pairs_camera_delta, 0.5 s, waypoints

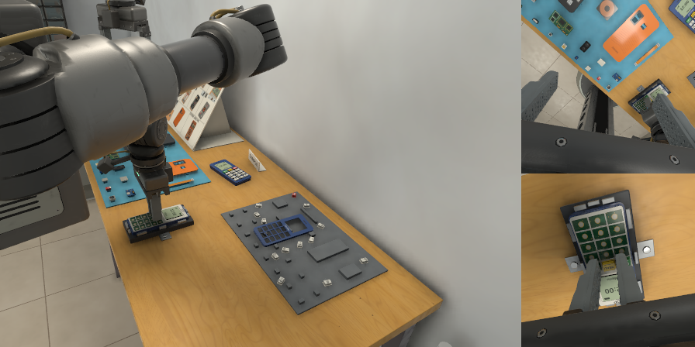R -241 87 800, -5 86 51, -51 -46 73, 19. L -323 -278 856, -6 86 51, 89 27 -36, 110. Base. Camera 1384, 5 -86 -51

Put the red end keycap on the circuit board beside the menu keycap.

R: position x=+5 y=-13 z=-6 rotation rx=-0.1 ry=+0.8 rz=+0.5 | L: position x=+0 y=+0 z=+0 | base forward=+0 left=+0 turn_left=+0.0
